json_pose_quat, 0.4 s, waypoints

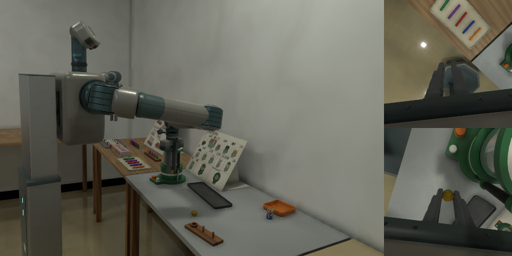R 506 -56 865, 1 0 -100, 99 17 1, 25. L 393 436 1076, 0 0 -100, 67 -74 0, 16. Base. Camera -354 -1345 1348, 60 78 -16, 80 -60 4
{"right": {"position": [0.506, -0.056, 0.865], "rotation": [0.004, 0.644, 0.765, 0.002], "gripper": 0.025}, "left": {"position": [0.393, 0.436, 1.076], "rotation": [0.001, -0.933, -0.359, 0.002], "gripper": 0.016}, "base": [0.000, 0.000, 0.000]}

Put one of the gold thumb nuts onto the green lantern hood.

{"right": {"position": [0.534, -0.038, 0.966], "rotation": [0.003, 0.495, 0.869, 0.001], "gripper": 0.000}, "left": {"position": [0.392, 0.436, 1.077]}}
